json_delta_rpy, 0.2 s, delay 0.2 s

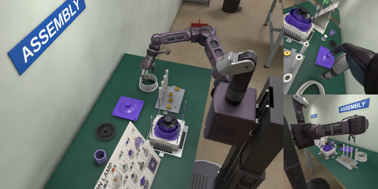R 476 -264 203, 0 0 -100, 29 96 0, 68, tips 12 -1 105, 20 79 105, 5 80 105, -8 34 55, -18 33 50. Base. Camera 169 662 1124, 24 -62 -74, -95 -32 -3

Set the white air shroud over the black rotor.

{"arm": {"position": {"x": 13.2, "y": -34.3, "z": -23.5}, "rotation": {"roll": 0.4, "pitch": 0.2, "yaw": -1.6}}}
